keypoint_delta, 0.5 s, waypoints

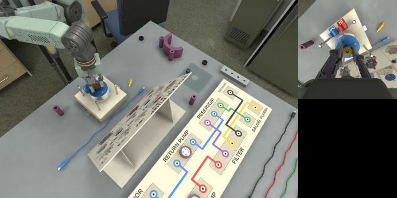R -195 646 413, 0 100 0, 96 0 29, 26. Base. Camera 783, 2 88 47, 100 -3 0

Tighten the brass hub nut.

R500500500530500527470500472 B500500500
